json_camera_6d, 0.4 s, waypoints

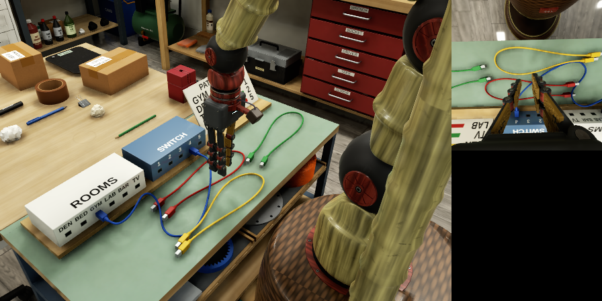R -7 27 936, -3 79 61, -60 47 -64, 25. Base. Camera 670, 0 -80 -60
{"arm": {"position": [-0.007, 0.027, 0.936], "rotation": [0.796, 0.388, -0.465, -0.605, 0.469, -0.644], "gripper": 0.025}, "base": [0.000, 0.000, 0.000]}

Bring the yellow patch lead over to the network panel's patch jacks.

{"arm": {"position": [0.080, 0.006, 0.985], "rotation": [0.793, 0.366, -0.486, -0.609, 0.477, -0.634], "gripper": 0.025}, "base": [0.000, 0.000, 0.000]}
